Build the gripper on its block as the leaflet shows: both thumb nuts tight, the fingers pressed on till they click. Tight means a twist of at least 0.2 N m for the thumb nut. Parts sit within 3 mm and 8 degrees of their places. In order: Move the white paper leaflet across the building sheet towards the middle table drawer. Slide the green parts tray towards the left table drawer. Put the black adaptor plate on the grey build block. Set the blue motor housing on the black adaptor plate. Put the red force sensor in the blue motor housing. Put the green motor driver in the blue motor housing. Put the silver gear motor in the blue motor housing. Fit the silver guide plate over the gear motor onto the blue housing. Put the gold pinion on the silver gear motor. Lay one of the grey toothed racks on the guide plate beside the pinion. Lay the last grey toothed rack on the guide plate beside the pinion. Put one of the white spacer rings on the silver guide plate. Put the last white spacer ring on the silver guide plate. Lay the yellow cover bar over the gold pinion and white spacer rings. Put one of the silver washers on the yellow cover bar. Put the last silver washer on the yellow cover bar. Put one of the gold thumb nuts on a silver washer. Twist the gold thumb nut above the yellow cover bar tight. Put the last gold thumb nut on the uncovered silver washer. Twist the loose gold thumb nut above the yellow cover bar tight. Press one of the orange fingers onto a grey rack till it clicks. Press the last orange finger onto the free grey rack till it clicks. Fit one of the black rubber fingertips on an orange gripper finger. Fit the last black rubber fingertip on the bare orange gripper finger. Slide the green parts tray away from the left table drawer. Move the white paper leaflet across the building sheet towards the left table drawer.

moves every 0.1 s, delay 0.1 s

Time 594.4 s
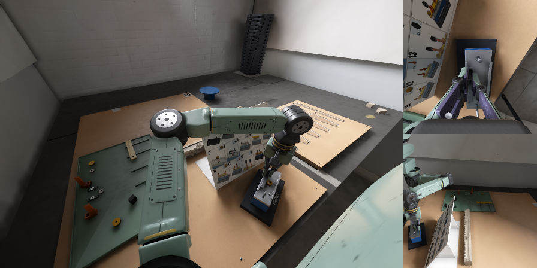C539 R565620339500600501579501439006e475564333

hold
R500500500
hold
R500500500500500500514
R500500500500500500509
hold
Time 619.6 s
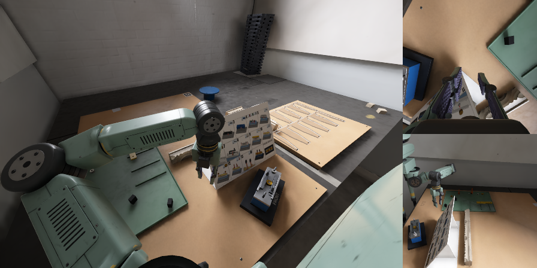C539 R499612328501600501404500527035e417565298

R439508499499516501500e471505444
R441508500500516501500e477503445
R441508503500515501500e481509450
R441508504500515501500e488502454
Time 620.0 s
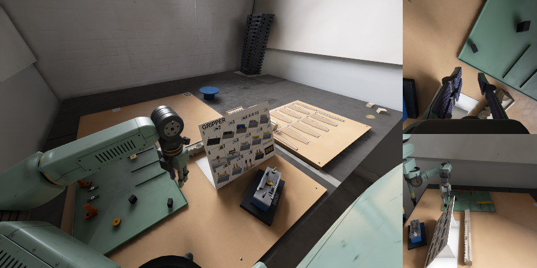C539 R473615328501600500413500550035e404568274

R440509506500516501500e491503458
R440509507500516501500e493512467
R441510509500515501500e495516476
R440510511500515501500e497511481
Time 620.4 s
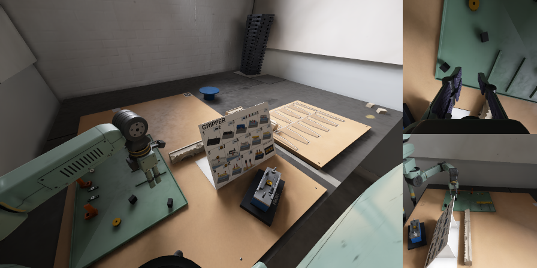C539 R446619331501600500427500569035e400571256

R442510512500516501500e499497483
R443510513501515501500e500497489
R442510516501515501500e500503498
R442511517500515501500
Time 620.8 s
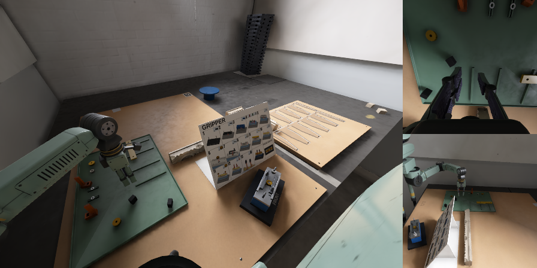C539 R420623336501600500445500584035e399573249

R444511518500515501500
R445510520501515501500
R446511522501515501500
R445512523501515501500
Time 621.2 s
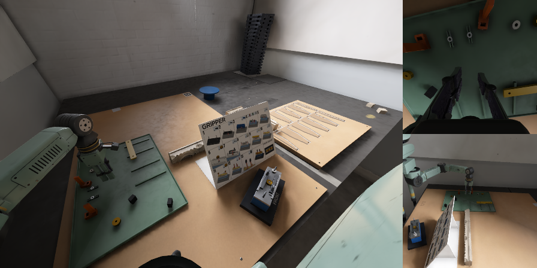C539 R395627344501600500466500594035e399576253

R448512523501514501500
R451511523501513501500
R458510521500512501500
R468509518500509502500
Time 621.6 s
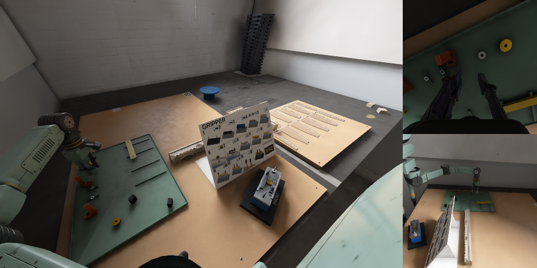C539 R372632353502600500486500599035e401579266

R478506513501506502500
R487504509501504501500
R494502505
R499501503
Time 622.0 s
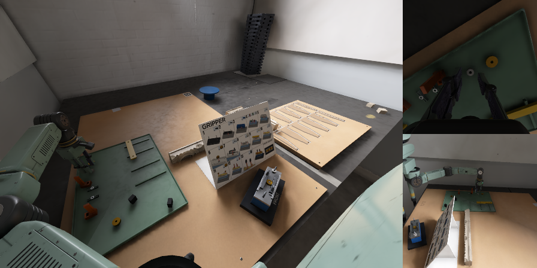C539 R364634357501600500495500600035e403580276

hold
hold
hold
R500506500500500501500
